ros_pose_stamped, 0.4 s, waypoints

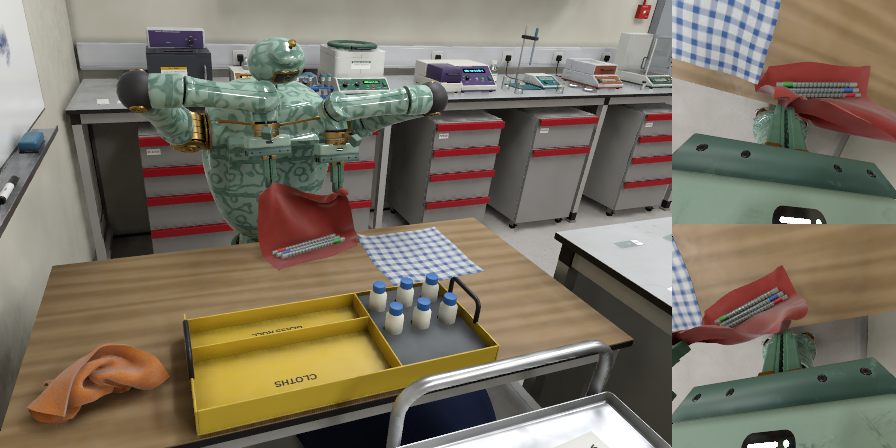R 415 -62 982, 23 1 -97, 5 -100 0, 2. L 416 122 952, 22 0 -98, 6 -100 1, 2. Base. Camera 1590 -311 1462, -84 31 -44, 32 94 5
right_pose: {position: {x: 0.4147, y: -0.0624, z: 0.9815}, orientation: {x: -0.993, y: -0.024, z: -0.114, w: 0.005}}
right_gripper: {position: 0.0019}
left_pose: {position: {x: 0.4157, y: 0.1224, z: 0.9521}, orientation: {x: 0.993, y: 0.030, z: 0.111, w: 0.002}}
left_gripper: {position: 0.0022}
base: {forward: 0.0000, left: 0.0000, turn_left: 0.000}

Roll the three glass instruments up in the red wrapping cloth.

right_pose: {position: {x: 0.4370, y: -0.0602, z: 0.9926}, orientation: {x: -0.990, y: -0.039, z: -0.133, w: 0.008}}
right_gripper: {position: 0.0030}
left_pose: {position: {x: 0.4242, y: 0.1224, z: 0.9587}, orientation: {x: 0.991, y: 0.048, z: 0.129, w: -0.002}}
left_gripper: {position: 0.0031}
